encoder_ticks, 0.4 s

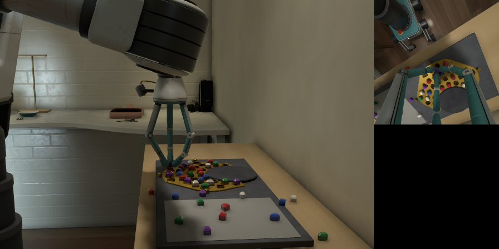R joints 76 3 -93 114 73 -94 73, 372 172 46, 0 -1 -100, 80 61 0, 11, tips 0 -12 199, 11 6 199, -9 5 199. Torso joints 336. Base. Camera 469 -741 301, -6 98 -17, 100 6 0
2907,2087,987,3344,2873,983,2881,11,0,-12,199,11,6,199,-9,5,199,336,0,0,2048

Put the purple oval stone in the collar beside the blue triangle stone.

2902,2084,985,3343,2867,988,2883,0,0,-10,199,6,3,198,-5,4,198,336,0,0,2048
